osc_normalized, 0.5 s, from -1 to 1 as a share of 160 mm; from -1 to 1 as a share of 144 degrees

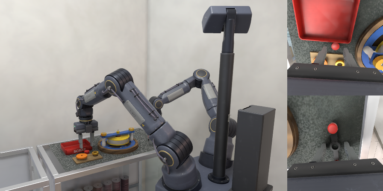R 405 -79 14, 0 0 -100, -23 -97 0, 50. L 556 276 47, 0 0 -100, -23 -97 0, 45. Base. Camera -463 922 516, 68 -71 -18, -72 -70 1

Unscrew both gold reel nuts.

[0.023, 0.017, 0.170, 0.000, 0.001, -0.017, 0.09, -0.017, -0.088, 0.149, 0.002, -0.001, -0.097, 0.13, 0.000, 0.000, 0.000]
